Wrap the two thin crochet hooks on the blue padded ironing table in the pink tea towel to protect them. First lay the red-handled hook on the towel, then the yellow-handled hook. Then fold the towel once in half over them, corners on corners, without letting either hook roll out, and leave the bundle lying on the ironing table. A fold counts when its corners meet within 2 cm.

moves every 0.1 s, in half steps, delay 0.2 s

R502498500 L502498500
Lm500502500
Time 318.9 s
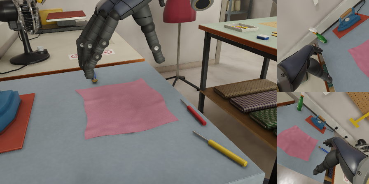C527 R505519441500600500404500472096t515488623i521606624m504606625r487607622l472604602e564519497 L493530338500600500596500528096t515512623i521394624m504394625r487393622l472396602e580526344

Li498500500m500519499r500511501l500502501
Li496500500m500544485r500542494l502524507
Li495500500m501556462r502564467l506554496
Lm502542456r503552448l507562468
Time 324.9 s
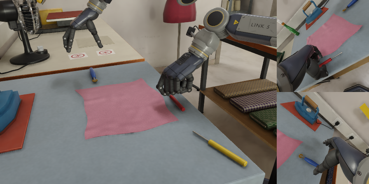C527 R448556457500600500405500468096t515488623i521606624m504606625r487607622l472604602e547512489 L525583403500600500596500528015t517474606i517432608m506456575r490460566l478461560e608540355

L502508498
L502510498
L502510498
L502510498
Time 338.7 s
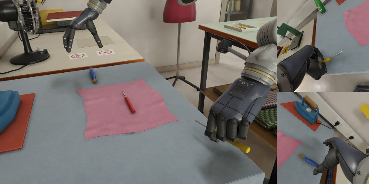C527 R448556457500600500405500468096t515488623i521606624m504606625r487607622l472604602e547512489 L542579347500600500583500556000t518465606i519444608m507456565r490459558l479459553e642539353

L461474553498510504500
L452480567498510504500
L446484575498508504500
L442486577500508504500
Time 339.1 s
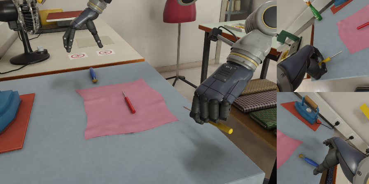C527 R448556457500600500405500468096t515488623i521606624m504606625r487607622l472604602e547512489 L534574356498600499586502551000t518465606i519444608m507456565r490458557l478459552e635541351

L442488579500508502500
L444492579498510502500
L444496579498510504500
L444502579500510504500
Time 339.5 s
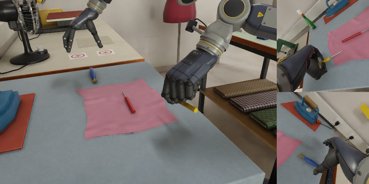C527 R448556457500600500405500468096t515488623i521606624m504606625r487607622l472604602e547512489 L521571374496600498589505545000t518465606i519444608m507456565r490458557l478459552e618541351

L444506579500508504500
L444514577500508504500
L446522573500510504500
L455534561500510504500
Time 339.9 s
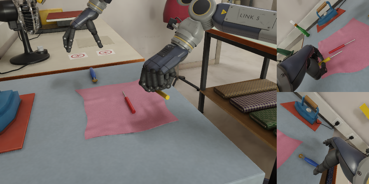C527 R448556457500600500405500469096t515488623i521606624m504606625r487607622l472604602e547512489 L508572391493600497592507539000t518465606i519444608m507456565r490458557l478459552e601537355

L469546547500508504500
L483550526500506504500
L494546508
L502534500
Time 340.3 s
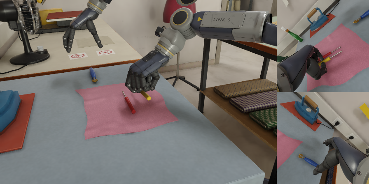C527 R448556457500600500405500469096t515488623i521606624m504606625r487607622l472604602e547512489 L498581404491600497594509533000t518465606i519444608m507456565r490458557l478459552e589532362

L504520498t500497499r500499500
L502508498t500499499i500501499r500499500
L502502498t500501500i500499500r500501500
Lt500502500i500498500r500501500
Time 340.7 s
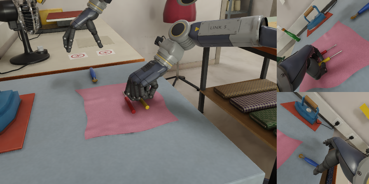C527 R448556457500600500405500468096t515488623i521606624m504606625r487607622l472604602e547512489 L498587405490599497594510532000t518465606i519444608m507456565r490458557l478459552e588531363

Lt500504501i499496500
Lt500505500i499495500
Lt500503500i499494500m500501504r500500502l500500502
Lm500500506r500499504l500500503
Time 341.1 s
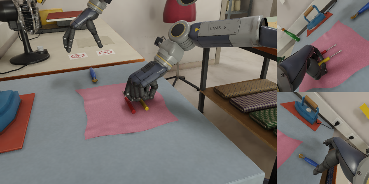C527 R448556457500600500405500468096t515488623i521606624m504606625r487607622l472604602e547512489 L498587405490599497594510532005t518468607i518441608m507456565r490459558l478459552e588531363

Lm500500506r500501506l500501504
Lm500500505r500500504l501502505
hold
Lr500500502l501501503
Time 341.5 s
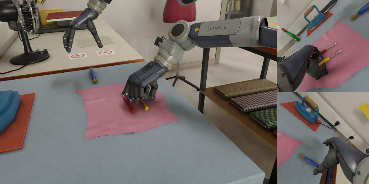C527 R448556457500600500405500468096t515488623i521606624m504606625r487607622l472604602e547512489 L498587405490599497594510532009t518470606i518436608m507456571r490459562l478459555e588531363

Lm500500501
Lr500500502l500500501
L502486498r500501501
L502472498
L502466496500500498500m500500501
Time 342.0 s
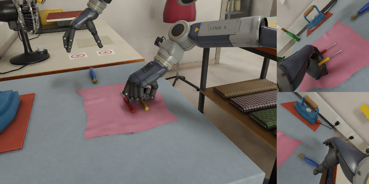C527 R448556457500600500405500468096t515488623i521606624m504606625r487607622l472604602e547512489 L498587405490599497594510532009t518470606i518436608m507457573r490459565l479461559e588531363

L500464492500502496500
L496462486502502496500
L496464480502500496500
L495472476502500496500
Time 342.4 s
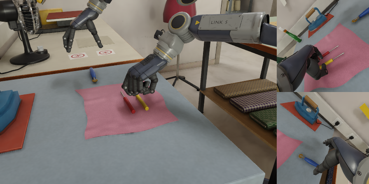C527 R448556457500600500405500468096t515488623i521606624m504606625r487607622l472604602e547512489 L498581404492600497594509532009t518470606i518436608m507457574r490460566l479461559e588531362

L496480480
L498490488
hold
hold
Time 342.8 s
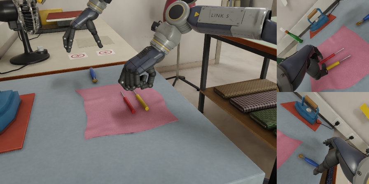C527 R448556457500600500405500468096t515488623i521606624m504606625r487607622l472604602e547512489 L496575400495600498595506531009t518470606i518436608m507457574r490460566l479461559e588531361

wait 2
Lt500500501i500499502
Lt500507509i499491510m499499509
Lt501519517i499477517m498486535
Lt500531516i502465513m499463547
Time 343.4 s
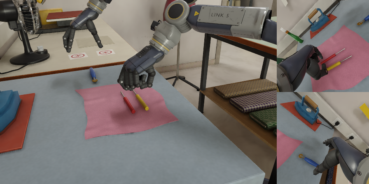C527 R448556457500600500405500468096t515488623i521606624m504606625r487607622l472604602e547512489 L496575399494600498595506532009t518470607i517435609m507457575r490460566l479461559e588531361

Lt499530509i505472506m499442539
Lt498524500m500457518
Lt497513498i505493499m501473502
Lm502488499
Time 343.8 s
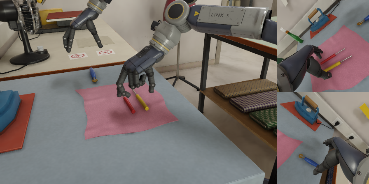C527 R448556457500600500405500468096t515488623i521606624m504606625r487607622l472604602e547512489 L496575399494600498595506532082t517503625i520399625m505413625r490460566l479461559e588531361

hold
hold
hold
Lm500499500
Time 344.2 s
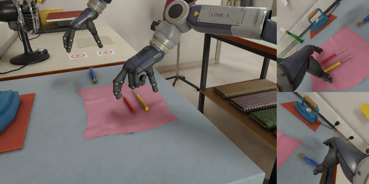C527 R448556457500600500405500468096t515488623i521606624m504606625r487607622l472604602e547512489 L496575399494600498595506532096t515512623i524394624m507394625r490460566l479461559e588531361

Ri501500500r500492501l500499501
Ri502500500m501500500r500462496l502480507
Rm502500500r502437471l505448498
Ri502500500m502500500r502446450l507437471
Rr502472451l505458452
Rr501495472
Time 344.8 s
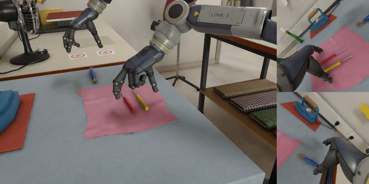C527 R448556457500600500405500469096t515488623i523606624m505606625r488554607l475567607e547512489 L496575399494600498595506532096t515512623i524394624m507394625r490460566l479461559e588531361

Rl500500482
Rr500501497
R504498494t500508501i500489501m500492500l501500498 L500496494t500492501i500508501m500509500
R504498486t500512501i500485501m500488500r500500499 L494490488500500498500t500488501i500512501m500512500
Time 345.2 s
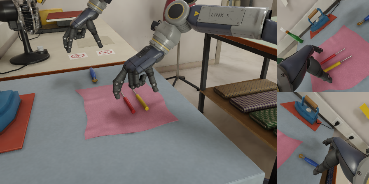C527 R448556457500600500405500468096t515488623i524605624m506606625r490540567l478539561e547512489 L496575399494600498595506532096t515512623i524394624m507394625r490460566l479461559e588531361

R503500476t500512501i500487500m500488500 L486488480t500488501i500513500m500512500
R501506470t500512500i500489500m500488500 L479490474t500488500i500511500m500512500
R501512464t500513500i500488500m500488500 L475494467502500498500t500488500i500512500m500512500
R503516462t500513500i500487500m500488500 L471494463t500487500i500513500m500512500
